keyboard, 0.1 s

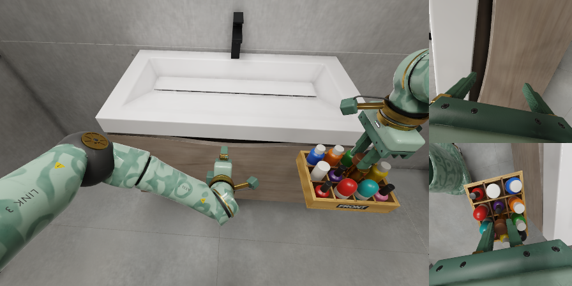R 333 374 268, 2 100 -1, 6 1 100, 26. L 30 554 371, 8 48 87, -4 87 -48, 100. Base. Head 0 50. Camera 1273, 0 77 64, 100 0 0

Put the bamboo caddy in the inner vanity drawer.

R> a1 x26 L> a1 s1
